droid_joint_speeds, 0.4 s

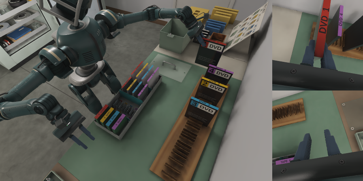R joints 89 88 -68 115 -102 69 29, 484 -419 294, 71 0 -71, 0 -100 0, 30. L joints 82 60 -61 85 -115 69 24, 635 401 278, 71 2 -70, 2 -100 0, 14. Torso joints 408. Base. Camera 795 -466 892, -39 47 -79, 82 57 -7

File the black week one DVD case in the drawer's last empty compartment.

[-0.01, 0.00, -0.01, 0.00, -0.01, -0.01, 0.00, 0.73, 0.07, 0.32, 0.13, 0.74, 0.32, 0.24, 0.07, 1.00, 0.003, 0.000, 0.000, 0.000]
